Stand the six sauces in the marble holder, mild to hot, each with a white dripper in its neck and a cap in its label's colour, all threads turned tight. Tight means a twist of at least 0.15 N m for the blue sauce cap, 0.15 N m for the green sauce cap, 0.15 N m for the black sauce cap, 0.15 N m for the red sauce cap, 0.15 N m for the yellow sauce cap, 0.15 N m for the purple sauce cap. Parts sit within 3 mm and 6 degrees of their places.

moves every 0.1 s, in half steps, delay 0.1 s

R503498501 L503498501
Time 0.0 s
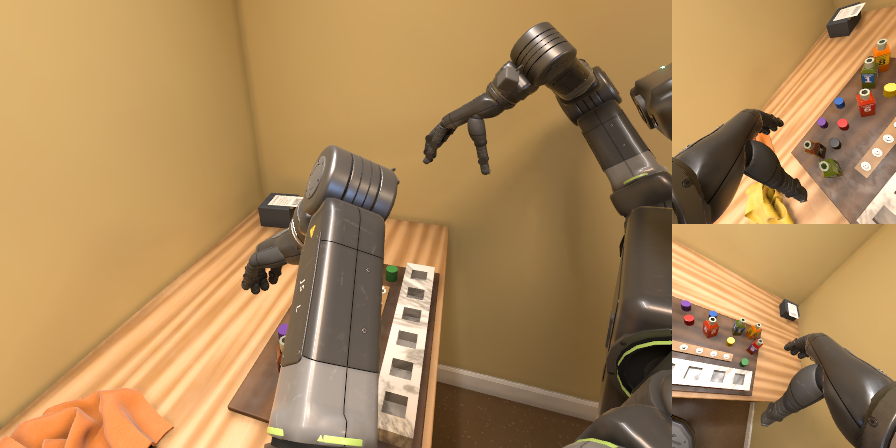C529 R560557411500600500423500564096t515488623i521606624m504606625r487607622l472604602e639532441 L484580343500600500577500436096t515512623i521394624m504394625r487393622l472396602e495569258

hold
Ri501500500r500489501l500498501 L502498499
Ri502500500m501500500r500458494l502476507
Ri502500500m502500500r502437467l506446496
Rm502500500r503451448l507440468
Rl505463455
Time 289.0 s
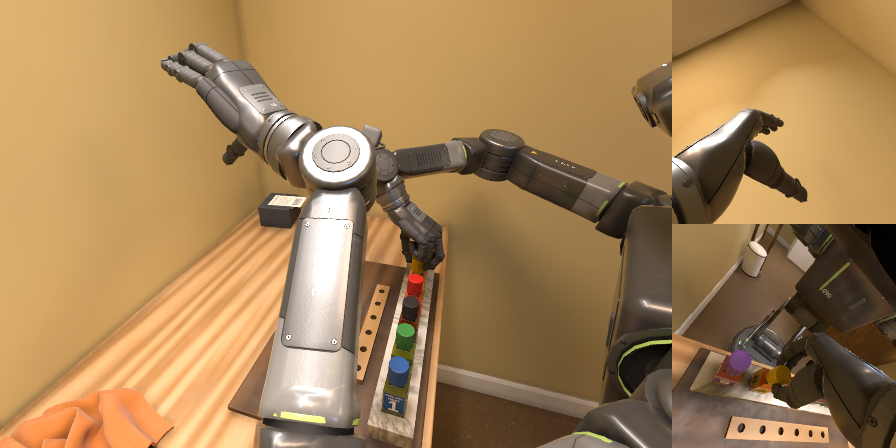C529 R543607398500600500583500445024t515527624i523567625m506565625r490540566l479540559e592561433 L459520363428534560526594478096t515512623i521394624m504394625r487393622l472396602e494570263

R504498502i500493498m500492497r500500497l501500498
Rr500500497l501501498
Rt501513496r500500497l501501498
R504500500r500500497l500500498
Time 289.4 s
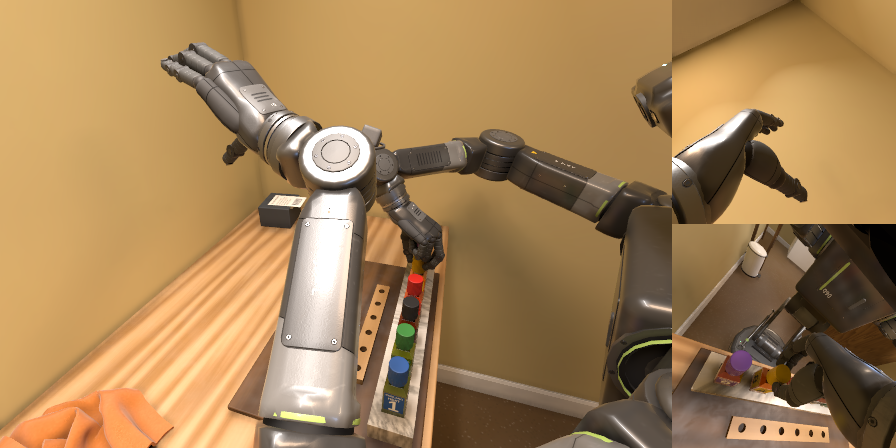C529 R544607399500600500583500445022t515529624i524566625m506565625r490540562l479540556e592561434 L459520363428534560526594478096t515512623i521394624m504394625r487393622l472396602e494570263

Rr500501497l500500498
hold
R503498501500510500500t501516495i499493498m500492497r500501498l500501498e507494503
R503500501500554500500t502522493i498490497m500489496r500501498e530492522
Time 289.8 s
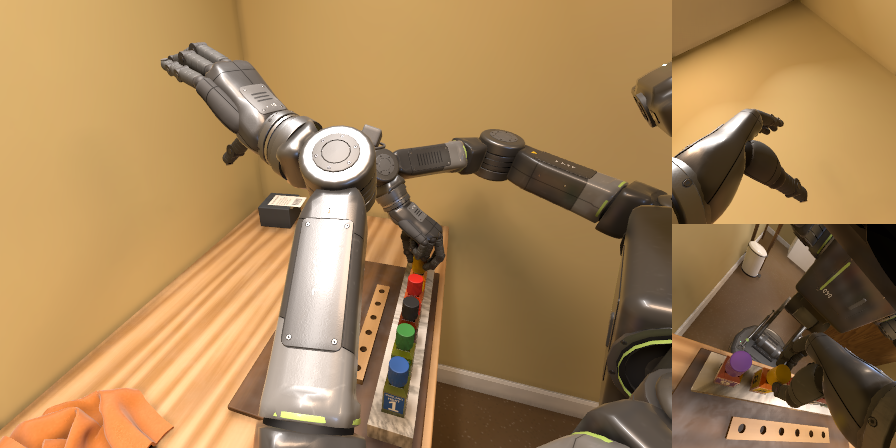C529 R544607398500600500583500445022t515529624i524566625m506565625r490541559l479540553e592561434 L459520363428534560526594478096t515512623i521394624m504394625r487393622l472396602e494570263

R503500501501598502500
R504498502499618503500t503523492r500501499l500501499e584498554
R504498502498622501500
R504498502498624501500e601484544
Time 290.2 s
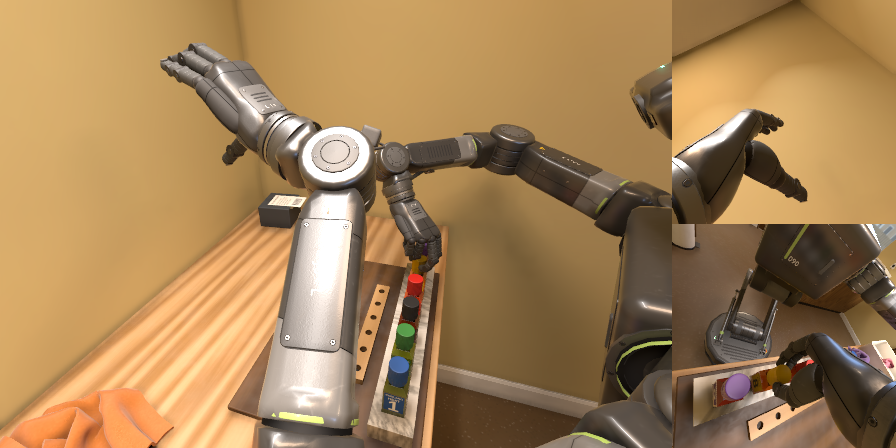C529 R544607398500600501540501408021t514529624i524566625m507565625r490542557l478542552e603560441 L459520363428534560526594478096t515512623i521394624m504394625r487393622l472396602e494570263

R503500501498622501500m499488495r499501499e604468533
R504498500499616503500
R504498500499610503500
R502498499498600501500e557434489
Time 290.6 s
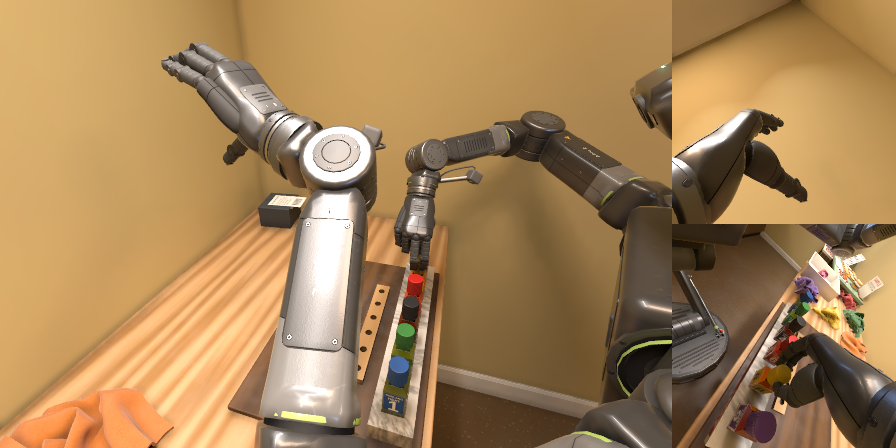C529 R544607399501600501457502410021t514529624i524566625m506565625r490543556l478542551e623554448 L459520363428534560526594478096t515512623i521394624m504394625r487393622l472396602e494571263

R502498499498588501500
R502498499501580502500e520406460
R503498498501574502500e505396443
R503498498498568501500
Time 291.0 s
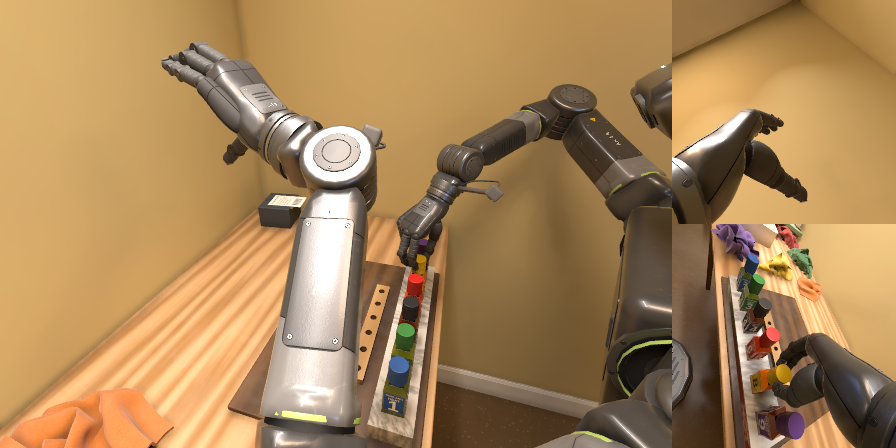C529 R544607399501600500414501449021t515529624i524566625m506565625r490543556l478542551e632538443 L460520363428534560526594478096t515512623i521394624m504394625r487393622l472396602e494571263

R503498498498564501500e487438452
R502498499500564500500e482476478
R502500499500574500500e468510501
R502498499500588500500e450524507
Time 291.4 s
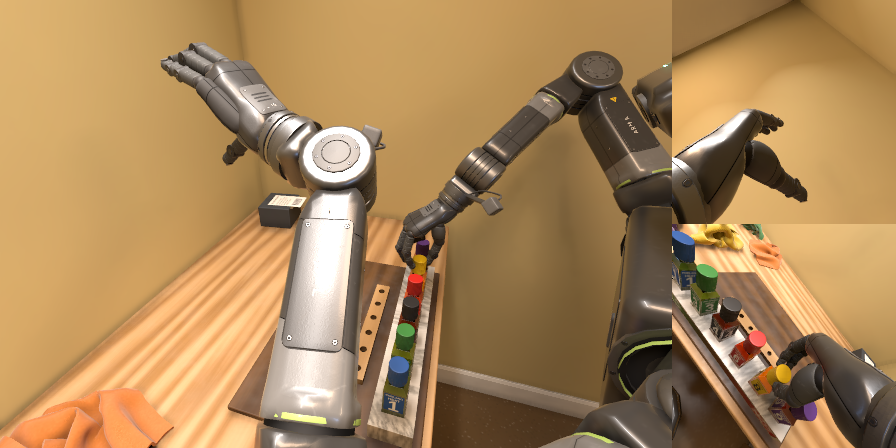C529 R544607398501600500400501501021t515529624i524566625m506565625r490543556l478542551e630524434 L459520363428534560526594478096t515512623i521394624m504394625r487393622l472396602e494571263

R500498500500602500500
R500498500500612500500
R502498499502618499500
R502500499502616499500
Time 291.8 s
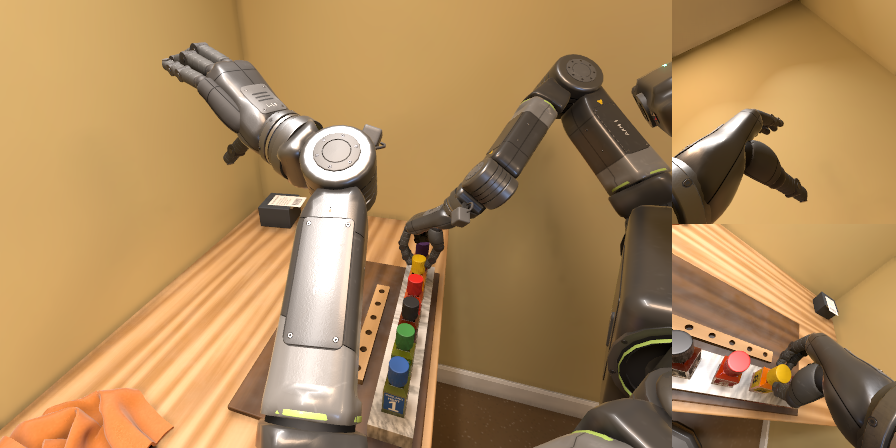C529 R544607399500600499424501565021t515529624i524566625m506565625r490543556l478542551e617524430 L459520363428534560526594478096t515512623i521394624m504394625r487393622l472396602e494570263

R502500499500608500500e417508447
R502498499500586500500
R504500500499572498500t505522493
R504498500499564498500
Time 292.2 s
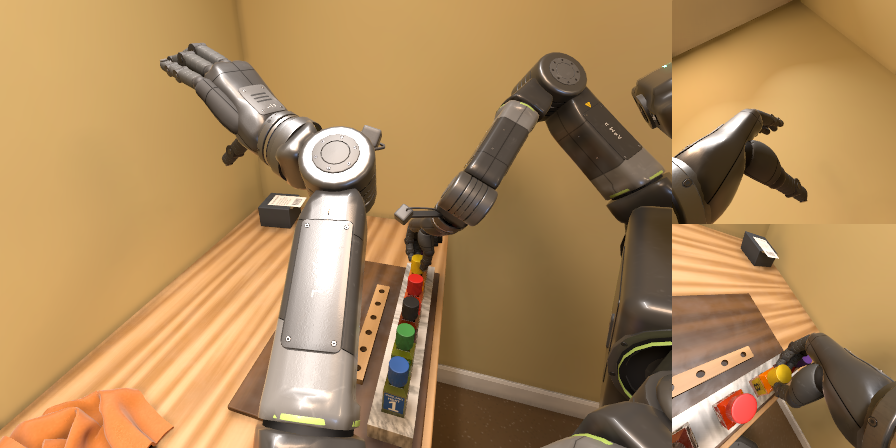C529 R544607398499600500488500599021t512530624i524566625m506566625r490543556l478542551e601524419 L459520363428534560527594478096t515512623i521394624m504394625r487393622l472396602e493571263

R504500500499562498500
R503500501499562498500t510522493i498490497
R503498501500554500500
R503498501500530500500t513522493
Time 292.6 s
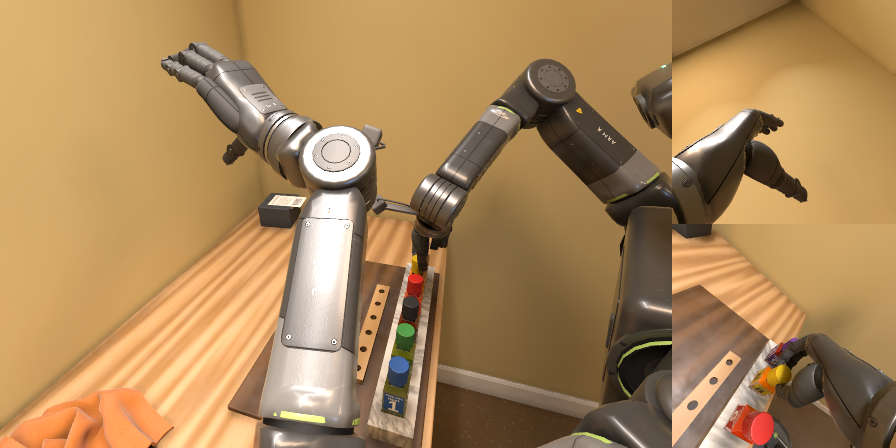C529 R544607398500600500528501596020t509530624i524565625m506565625r490543556l478542551e594526414 L459520363428534560526594478096t515512623i521394624m504394625r487393622l472396602e494570263

hold
Rt515522493
hold
Rt512519494i498492498m499490496
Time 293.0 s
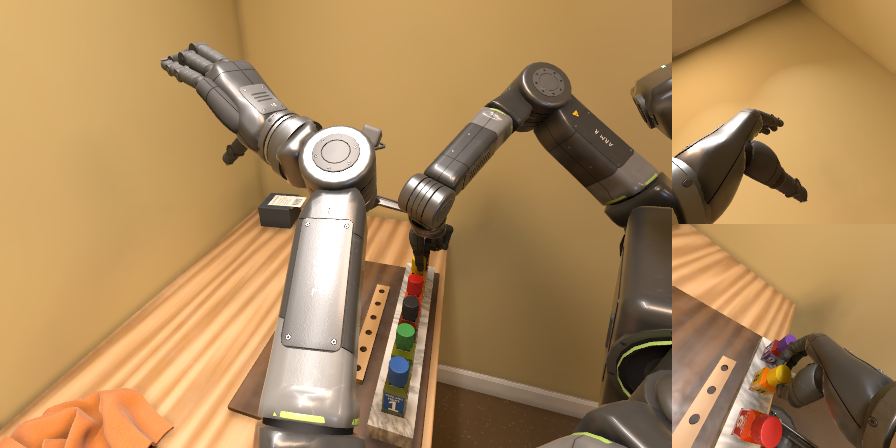C529 R544607398500600500545500589020t509530623i524565625m506565625r490543556l478542551e593527413 L459520363428534560526594478096t515512623i521394624m504394625r487393622l472396602e494570263

Rt505508498i499497499m500496498
Rt499500500i500501500m500501500
Rt500499500
Rt501499500i500502500m500502500
Rt501498500i500502500m500502500
Rt501495500i500505500m500504500r500500501
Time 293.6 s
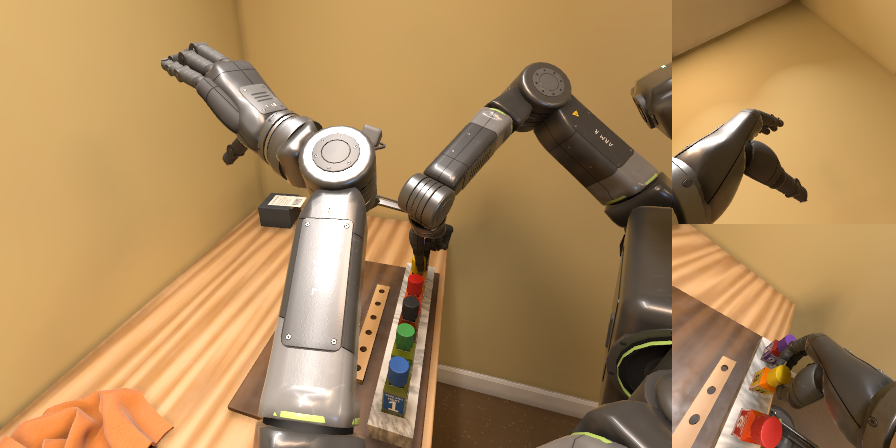C529 R544607398500600500545501589024t508528624i525567625m506567625r490543556l478542551e593527413 L459520363428534560526594478096t515512623i521394624m504394625r487393622l472396602e493571263

Rt504488500i500510500m500509500r500498503l500500503
Rt505484500i500515500m500514500r500498506l501498505
Rt505487500i499513500m500513500r500499504l501497506
Ri499507500
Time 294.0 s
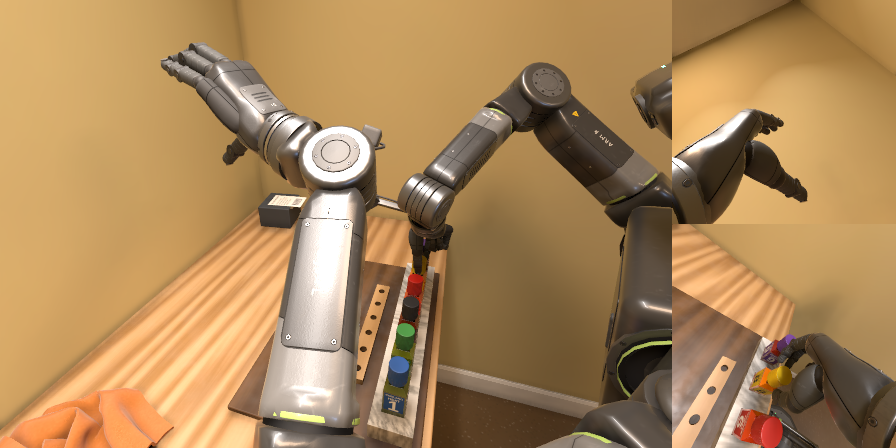C529 R544607398500600500545501589045t512516624i525578625m506576625r490541559l478541554e593527413 L459520363428534560526594478096t515512623i521394624m504394625r487393622l472396602e493571263

Rr500500502l500500502
Rl500500502
Rr500500502
Rr500500502
Rr500500502
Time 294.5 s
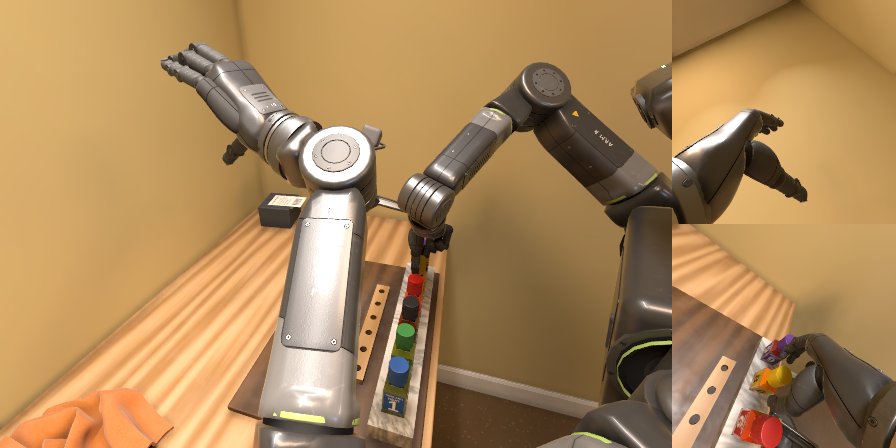C529 R544607398500600500545501589060t514509624i524584625m506584625r490541564l478539559e593527413 L459520363428534560526594478096t515512623i521394624m504394625r487393622l472396602e494571263

Rr500500502
R503496501
R503492501
R504476500500492500500
R509456499500482500500
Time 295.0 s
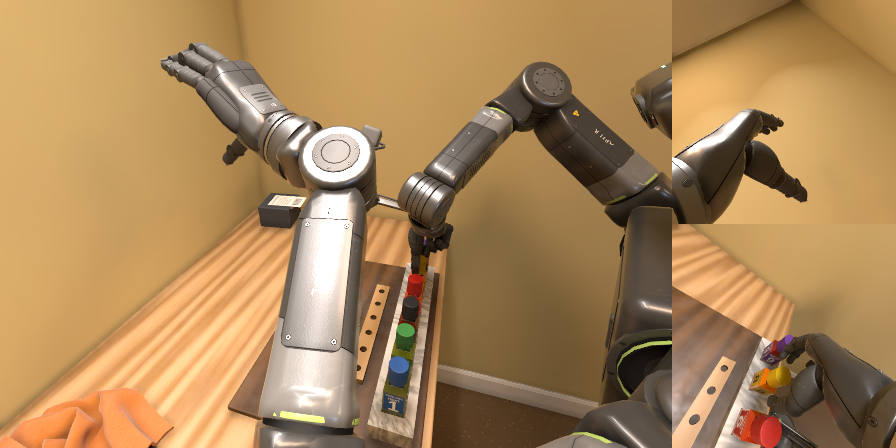C529 R544606398500600500545500589060t514509624i524584625m506584625r490541566l478539559e593527413 L459520363428534560526594478096t515512623i521394624m504394625r487393622l472396602e494571263

R516442500500456500500e547464509
R524438502500428500500e571462525
R531444500500410500500e586472542
R533450501500404500500e594486555
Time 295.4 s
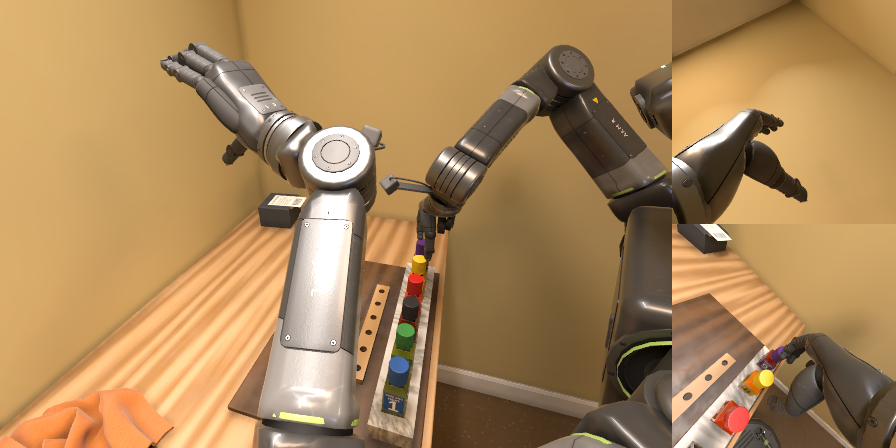C529 R547595398500600499508501600060t514509624i524584625m506584625r490541566l478539559e602520416 L459520363428534560526594478096t515512623i521394624m504394625r487393622l472396602e494571263

R531454500500404500500e598502562
R531458500500404500500e601520567
R531462500500404500500e602536569
R531462500500404500500e601550567
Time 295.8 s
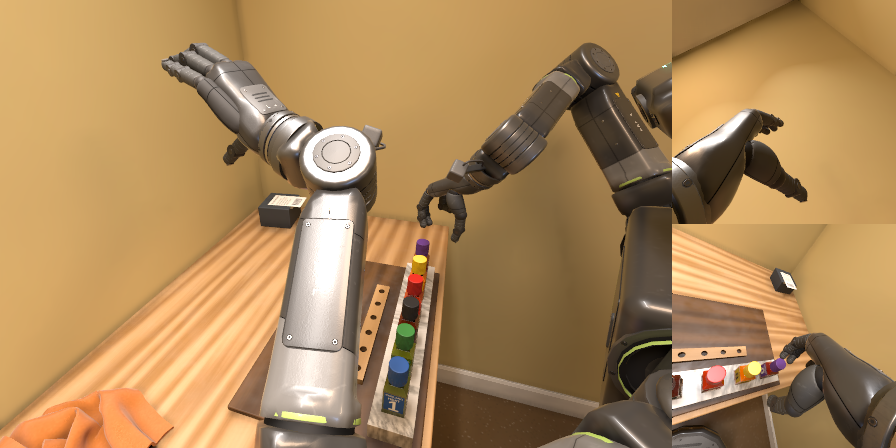C529 R553586398501600500442501581060t514509624i524584625m506584625r490541566l478539559e623520428 L459520363428534560526594478096t515512623i521394624m504394625r487393622l472396602e494571263

R533466501500404500500e596562561
R532470502500406500500e586568553
R529476501500416500500
R522484501500432500500
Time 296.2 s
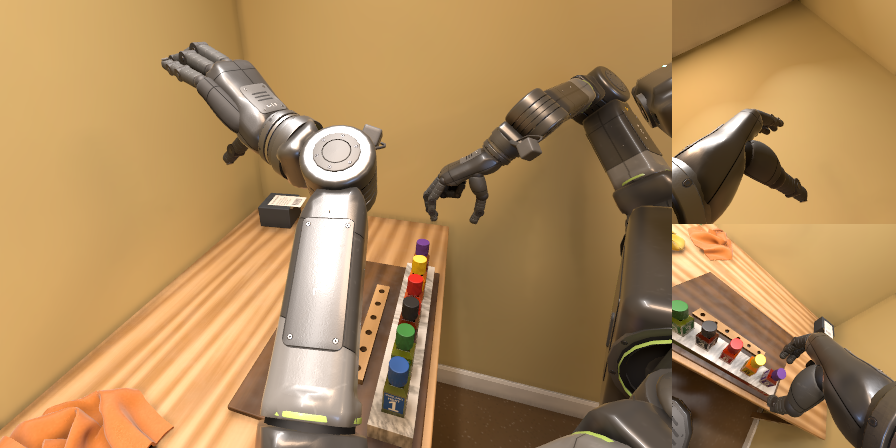C529 R559579398501600500403501526060t514509624i524584625m506584625r490541566l478539559e643532441 L460520363428534560526594478096t515512623i521394624m504394625r487393622l472396602e494571263

R513492499498456501500
hold
hold
hold
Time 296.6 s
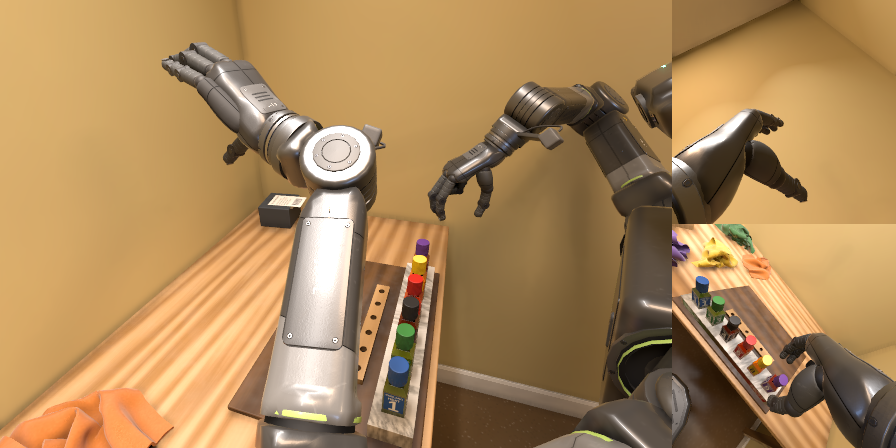C529 R561578398500600500400500500060t514509624i524584625m506584625r490541566l478539559e649540445 L459520363428534560526594478096t515512623i521394624m504394625r487393622l472396602e494571263

hold
hold
hold
hold
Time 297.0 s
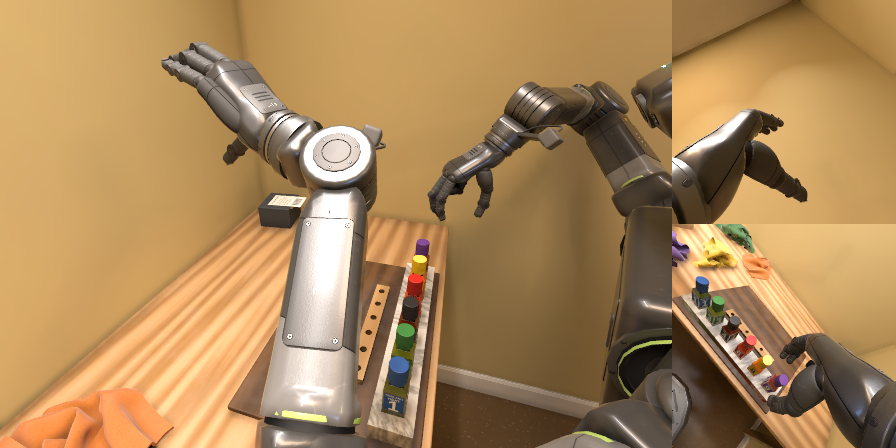C529 R561578398500600500400500501060t514509624i524584625m506584625r490541566l478539559e649540445 L459520363428534560526594478096t515512623i521394624m504394625r487393622l472396602e494571263

hold
hold
hold
hold
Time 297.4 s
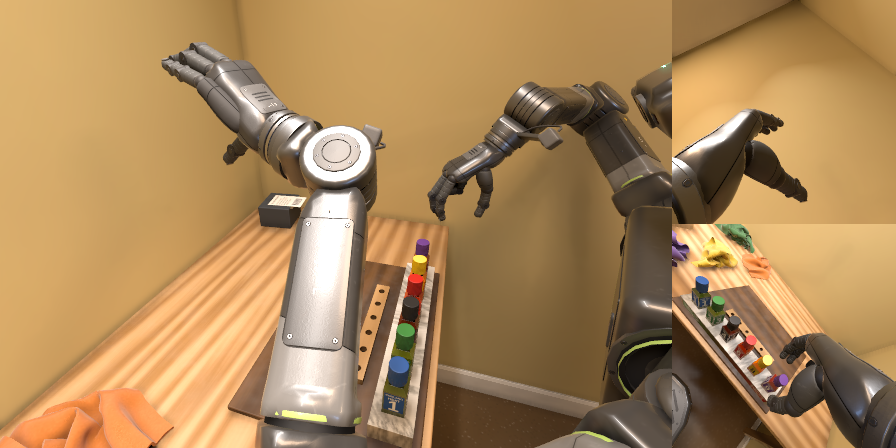C529 R561578398500600500400500501060t514509624i524584625m506584625r490541566l478539559e649540445 L459520363428534560526594478096t515512623i521394624m504394625r487393622l472396602e494571263

done
